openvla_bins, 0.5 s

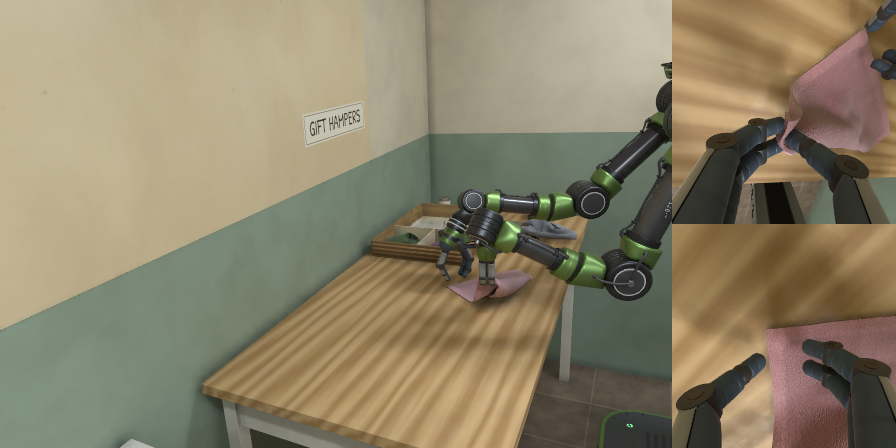R 373 157 1669, 12 94 31, 92 -22 33, 36, tips 0 -27 146, 12 26 146, -12 26 146. L 423 153 1481, 17 83 53, 29 -55 78, 0, tips 0 9 145, 12 -6 146, -12 -6 147. Base. Camera 1500, -8 -95 -29

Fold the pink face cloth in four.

128 134 130 128 128 128 73 128 128 128 128 128 128 128 128 128 128 128 128 128 128 128 0 128 128 128 128 128 128 128 128 128 128 128 128
